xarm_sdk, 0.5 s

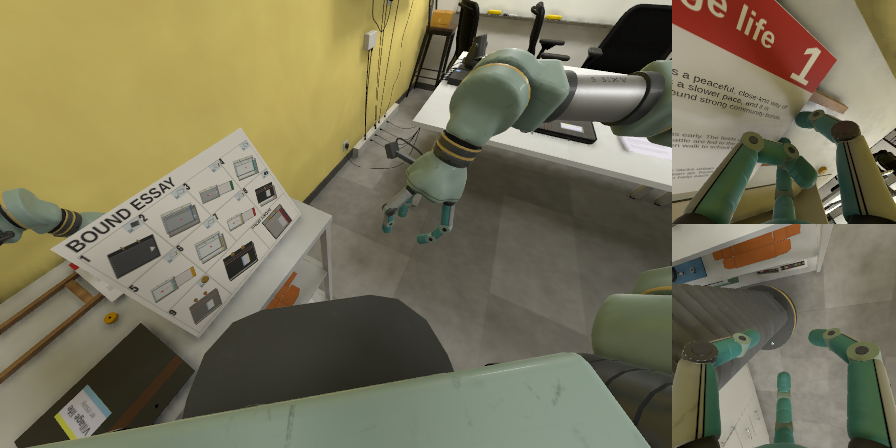R 355 -183 995, -7 26 -96, 20 -94 -27, 64, tips 0 -40 146, 34 20 147, -35 20 146. L 556 515 797, 32 -24 -92, 88 42 20, 28, tips 0 23 147, -18 10 95, -20 -11 146. Base. Head -8 51. Camera 101 -9 1340, 62 -9 -78, -14 -99 0
right.set_servo_cartesian([355.4, -183.1, 994.9, -164.3, 0.6, 12.1])
right.set_gripper_position(383)
right.move_thumb(0.0, -39.8, 146.4)
right.move_index(34.5, 20.2, 146.8)
right.move_middle(-34.9, 20.1, 146.4)
left.set_servo_cartesian([556.1, 514.7, 797.4, 167.4, 20.3, 111.0])
left.set_gripper_position(170)
left.move_thumb(0.0, 23.3, 146.7)
left.move_index(-17.9, 10.1, 95.2)
left.move_middle(-19.7, -11.4, 146.3)
base.move(0.0, 0.0, 0.0)
head.move(-8.1, 50.9)

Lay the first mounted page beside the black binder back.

right.set_servo_cartesian([355.5, -183.0, 994.8, -164.3, 0.6, 12.1])
right.move_thumb(0.0, -39.5, 146.4)
right.move_index(34.2, 19.4, 146.1)
right.move_middle(-35.1, 19.7, 146.4)
left.set_servo_cartesian([477.0, 562.1, 798.1, 167.5, 20.4, 111.0])
left.move_thumb(0.0, 23.2, 146.7)
left.move_index(-17.8, 10.0, 95.2)
left.move_middle(-20.1, -11.5, 147.0)
